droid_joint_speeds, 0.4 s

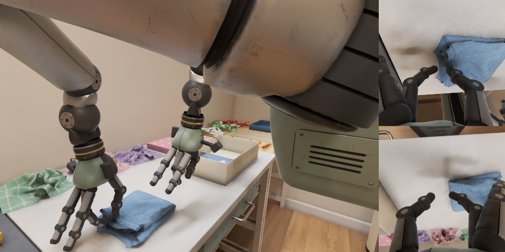R joints 115 9 -108 126 -66 6 114, 374 -2 98, 10 2 -99, -2 100 1, 28, tips 0 -23 145, 23 100 132, 0 22 146, -23 103 129. L joints 111 40 -125 112 -61 19 -110, 450 189 47, -17 -13 -98, 2 -99 13, 16, tips 0 18 145, 23 -103 129, 0 -16 147, -23 -100 131. Torso joints 648. Base. Camera 66 456 352, 54 -82 -19, -83 -55 5

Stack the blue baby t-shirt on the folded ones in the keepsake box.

[0.00, 0.00, 0.00, 0.00, 0.00, 0.00, 0.00, 0.78, 0.000, 0.000, 0.000, 0.000, 0.000, 0.000, 0.000, 0.000, 0.000, 0.000, 0.000, 0.000, 0.16, -0.16, 0.06, -0.09, -0.22, 0.18, 0.03, 0.72, 0.000, 0.015, 0.000, 0.000, 0.000, 0.000, 0.000, -0.015, 0.000, 0.000, 0.000, 0.000, 0.000, 0.000, 0.000, 0.000]
